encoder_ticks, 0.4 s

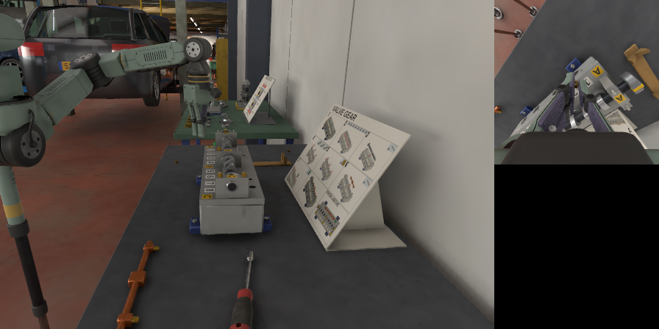R joints -80 114 78 94 66 99 24, 665 232 175, 0 0 -100, 69 73 0, 6. Torso joints 602. Base. Camera 729 -797 418, 8 94 -33, 100 -8 2
1142,3340,2940,3120,2794,3171,2326,6,602,0,0,2048

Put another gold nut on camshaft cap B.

1218,3356,2944,3084,2782,3181,1807,0,601,0,0,2048
